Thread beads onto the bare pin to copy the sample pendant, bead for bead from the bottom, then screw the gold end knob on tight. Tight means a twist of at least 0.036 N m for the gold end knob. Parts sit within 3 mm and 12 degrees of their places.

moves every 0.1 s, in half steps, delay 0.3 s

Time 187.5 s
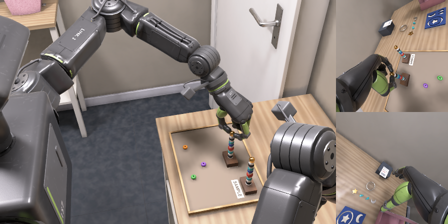C543 R559641331500600500599500517096t515488623i521606624m504606625r487607622l472604602e500632271 L530688422500600499421500561001t515465606i521441609m507455570r490459563l478460557e450620478

Lt500492497i499509496
Lt498497498i501504497
Lt496504501i504496500
Lt496506501i505494501
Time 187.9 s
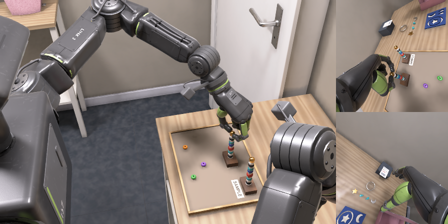C543 R558641331500600500599500517096t515488623i521606624m504606625r487607622l472604602e500632271 L530688422500600499420500561000t512463606i525444609m507455570r490459563l478460557e450620478

Lt499505501i501494501
Lt504504500i495494500
Lt509503500i492495500
Lt508502500i492497500
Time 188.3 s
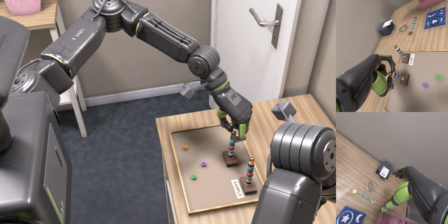C543 R559641331500600500599500517096t515488623i521606624m504606625r487607622l472604602e500632271 L530689422499600500421500561001t508465606i528443608m507455570r490459563l478460557e450620478

Lt499500500i501501500m500500501r500500501l500500501
Lt500502500i499499500m500501504r500501503l500501502
Lt502502501i498498500m499501504r500501503l501501503
Lt504507501i496495500
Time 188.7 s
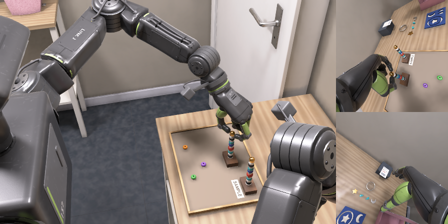C543 R559641331500600500599500517096t515488623i521606624m504606625r487607622l472604602e500632271 L530689422499600499421500561006t516468606i520437608m507455570r490459563l478460557e451620478

L497494499t502508502i497493500
L497488499i498494500
L499470498t500503500
L497454499500498500500
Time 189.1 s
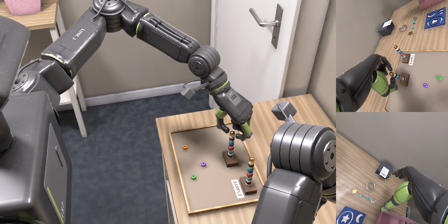C543 R559641331500600500599500517096t515488623i521606624m504606625r487607622l472604602e500632271 L530689422499600500421500561011t517472607i519435608m506456574r490460566l479461560e451620478

L487434504500490500500t500500499
L474424511500482500500
L458434519500472500500
L444452526500466500500e438474519
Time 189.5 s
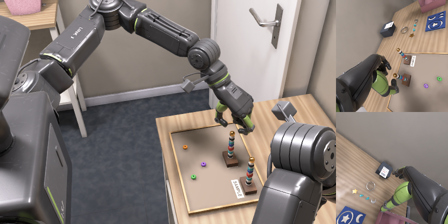C543 R559641331500600500599500517096t515488623i521606624m504606625r487607622l472604602e500632271 L530682422499600499420500560018t517476607i517430608m506456574r490460566l479461560e449619478

L436464529500464500500e434490524
L438472528500466500500e441514525
L452480524500472500500e456518519
L466486517501480502500e471510510
